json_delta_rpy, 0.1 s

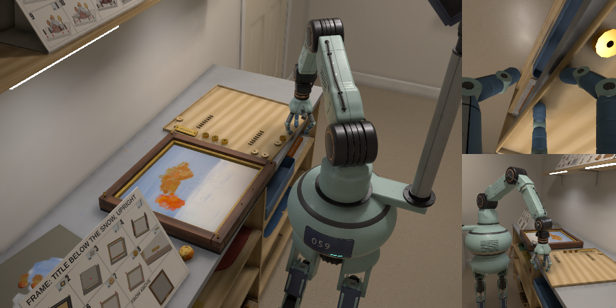R -521 -281 21, 0 0 -100, -7 -100 0, 53, tips 0 -34 147, 30 19 147, -29 18 146. Base. Camera 1134 147 1110, -74 -33 -59, -41 91 1

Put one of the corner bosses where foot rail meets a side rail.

{"arm": {"position": {"x": 0.5, "y": 8.5, "z": -1.0}, "grip": 0.36, "index": {"index_x": -0.5, "index_y": -1.4, "index_z": 0.5}}}
